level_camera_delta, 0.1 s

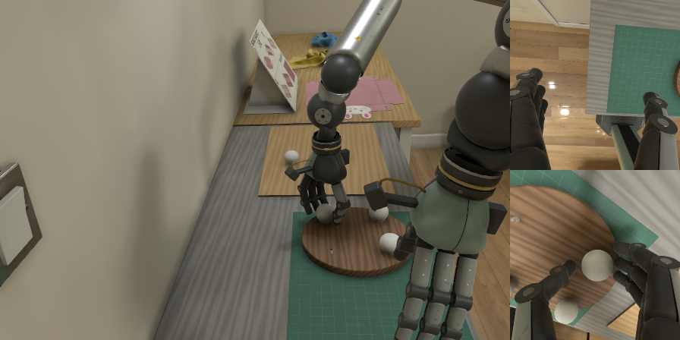R 118 568 897, 0 100 -1, -52 0 86, 49, tips 0 -34 145, 23 32 146, 0 33 146, -23 32 146. L 160 396 442, -26 97 4, 11 -1 99, 126, tips 0 76 145, 23 -74 147, 0 -74 147, -23 -74 147. Base. Camera 617, -3 45 89, 100 7 0

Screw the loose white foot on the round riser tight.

R500500500500501501492t500505500i500495500m500495500r500495500 L500500500500500500500 B500500500
